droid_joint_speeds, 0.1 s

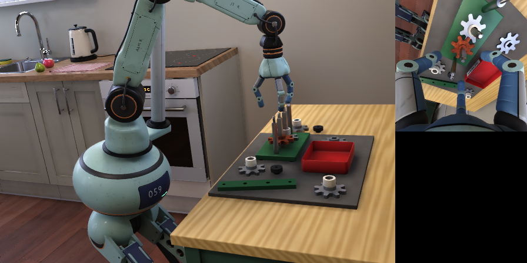R joints -39 11 103 -8 58 29, 348 277 180, 0 0 -100, 97 23 0, 83, tips 0 -49 147, 43 25 146, -43 25 146. Torso joints 161. Base. Camera 1054 -973 587, -61 73 -31, 79 60 -12

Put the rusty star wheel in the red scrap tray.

[0.03, 0.19, 0.20, -0.03, -0.39, 0.04, 0.41, 0.000, 0.000, 0.000, 0.000, 0.000, 0.000, 0.000, 0.000, 0.000, 0.000, 0.000, 0.000, 0.00]
